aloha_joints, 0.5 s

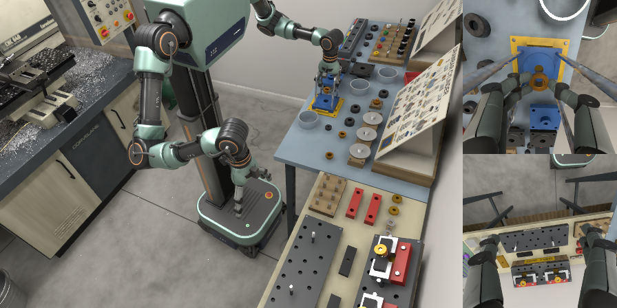R joints 7 41 118 46 -111 -70, 437 -362 1098, 12 2 -99, 0 100 2, 126, tips 0 -75 146, 12 74 147, -12 74 147. L joints -13 35 112 34 -95 18, 350 369 943, -1 0 -100, -99 -11 1, 23, tips 0 21 145, 12 -20 146, -12 -19 147. Torso joints 892. Base. Camera 784 -760 1866, -47 48 -74, 81 57 -15
[-0.234, 0.603, 1.946, 0.592, -1.657, 0.318, 0.18, 0.000, 0.021, 0.145, 0.012, -0.020, 0.146, -0.012, -0.019, 0.147, 0.119, 0.711, 2.062, 0.797, -1.930, -1.227, 1.00, 0.000, -0.075, 0.146, 0.012, 0.074, 0.147, -0.012, 0.074, 0.147, 0.892, 0.000, 0.000, 0.000]

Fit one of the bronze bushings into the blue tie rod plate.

[-0.237, 0.524, 1.851, 0.511, -1.577, 0.238, 0.06, 0.000, 0.011, 0.142, 0.012, -0.011, 0.144, -0.012, -0.012, 0.145, 0.119, 0.711, 2.062, 0.798, -1.929, -1.227, 1.00, 0.000, -0.075, 0.146, 0.012, 0.074, 0.147, -0.012, 0.074, 0.147, 0.892, 0.000, 0.000, 0.000]
